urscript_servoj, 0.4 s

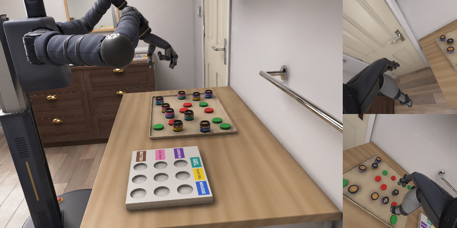R joints 89 53 -73 127 -118 98 -102, 488 -196 221, 0 0 -100, 98 -18 0, 66, tips 15 6 124, 24 85 125, 6 88 125, -10 40 67, -22 39 60. L joints 91 61 -56 117 76 -98 50, 496 269 320, 0 0 -100, -100 0 0, 96, tips 15 12 123, 21 -106 124, 4 -106 125, -13 -107 122, -28 -104 102. Torso joints 681. Base. Camera 183 -1261 467, 28 88 -38, 95 -32 -6
servoj([1.5514, 0.9261, -1.2773, 2.2110, -2.0602, 1.7032, -1.7745]) # right
rq_move(80) # right
set_thumb([0.015, 0.006, 0.124]) # right
set_index([0.024, 0.085, 0.125]) # right
set_middle([0.006, 0.088, 0.125]) # right
set_ring([-0.010, 0.040, 0.067]) # right
set_little([-0.022, 0.039, 0.060]) # right
servoj([1.5820, 1.0655, -0.9793, 2.0396, 1.3180, -1.7165, 0.8666]) # left
rq_move(0) # left
set_thumb([0.015, 0.012, 0.123]) # left
set_index([0.021, -0.106, 0.124]) # left
set_middle([0.004, -0.106, 0.125]) # left
set_ring([-0.013, -0.107, 0.122]) # left
set_little([-0.028, -0.104, 0.102]) # left
set_torso([0.681])
set_base([0.000, 0.000, 0.0000])

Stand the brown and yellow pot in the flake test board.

servoj([1.4034, 1.1533, -1.3322, 2.2338, -2.2106, 1.5917, -1.7183]) # right
rq_move(126) # right
set_thumb([0.015, 0.016, 0.124]) # right
set_index([0.024, 0.077, 0.125]) # right
set_middle([0.007, 0.079, 0.125]) # right
set_ring([-0.010, 0.040, 0.066]) # right
set_little([-0.021, 0.039, 0.060]) # right
set_base([0.000, 0.000, -0.0001])
